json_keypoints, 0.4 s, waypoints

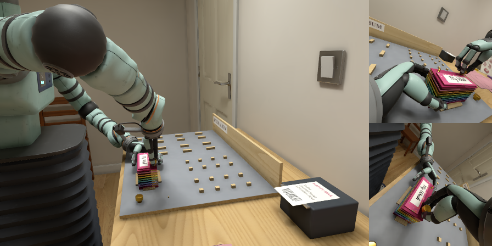R 369 -174 94, 0 -1 -100, 27 96 -1, 13, tips 12 25 104, 20 49 106, 6 51 105. L 362 -72 45, -11 -93 -34, -99 11 1, 72, tips 13 3 104, 18 -82 105, 3 -81 105. Base. Camera 271 -861 392, 27 92 -27, 95 -29 -4
{"right": {"points": [369.4, -173.0, 214.5, 365.0, -190.2, 94.7, 373.9, -158.6, 94.3], "thumb": [11.7, 24.6, 104.5], "index": [20.0, 49.4, 105.6], "middle": [5.6, 50.7, 104.5]}, "left": {"points": [375.1, 39.8, 86.1, 316.3, -67.1, 45.4, 407.9, -77.5, 44.9], "thumb": [12.7, 3.2, 104.2], "index": [18.0, -81.9, 105.3], "middle": [3.4, -81.5, 105.2]}, "base": [0.0, 0.0, 0.000]}

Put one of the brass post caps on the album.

{"right": {"points": [369.0, -173.2, 214.2, 360.3, -179.2, 94.3, 377.4, -167.7, 94.2], "thumb": [16.5, 43.1, 98.5], "index": [17.7, 37.8, 101.0], "middle": [5.4, 45.1, 102.3]}, "left": {"points": [375.7, 38.9, 85.9, 317.1, -67.9, 45.2, 408.5, -78.3, 44.6], "index": [18.0, -82.1, 105.3], "middle": [3.4, -82.1, 105.1]}, "base": [0.0, 0.1, 0.000]}
